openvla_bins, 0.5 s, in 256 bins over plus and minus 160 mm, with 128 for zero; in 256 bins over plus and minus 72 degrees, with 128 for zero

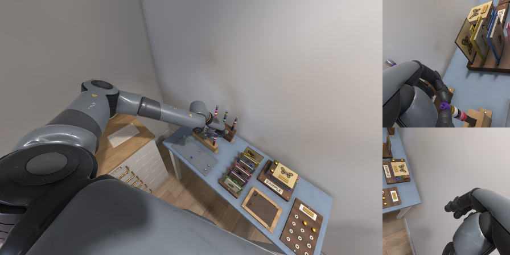R 708 230 73, 1 80 60, 13 -59 80, 96, tips 17 -13 122, 29 106 123, 6 107 125, -18 107 121. L 135 46 738, 0 60 80, -99 10 -8, 0, tips 17 -33 107, 25 -56 108, 6 -44 66, -13 -41 59. Base. Head 22 53. Camera 1559, 0 -60 -80

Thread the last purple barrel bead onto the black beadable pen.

128 128 128 128 128 128 255 128 128 128 128 128 128 128 128 128 128 128 128 128 128 128 128 128 128 11 127 133 129 128 123 129 128 128 128 128 128 128 128 128 128 128 128
